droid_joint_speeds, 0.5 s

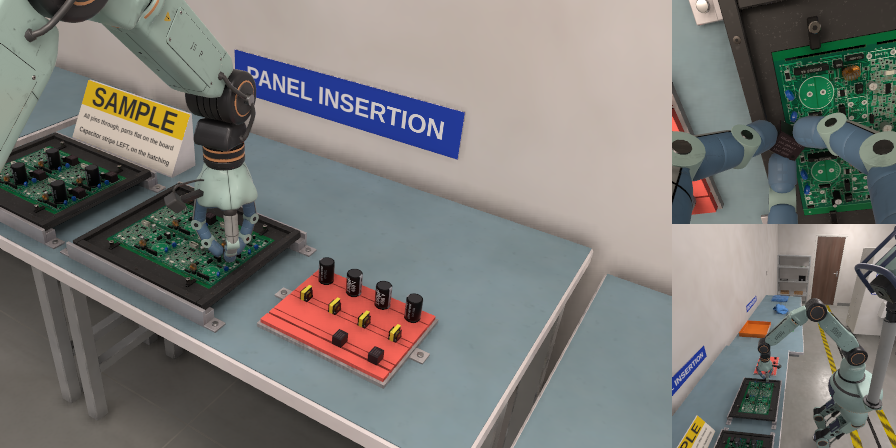R joints -6 32 96 -3 46 -41, 500 53 72, -3 -2 -100, 65 76 -3, 13, tips 0 -14 145, 14 7 146, -13 6 146. Torso joints 274. Base. Camera -161 -539 682, 72 44 -54, 54 -84 4

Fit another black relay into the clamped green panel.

[-0.27, 0.14, -0.25, -0.03, 0.16, -0.43, 1.00, 0.000, 0.000, 0.000, 0.000, 0.000, 0.000, 0.000, 0.000, 0.000, 0.000, 0.000, 0.000, 0.000]
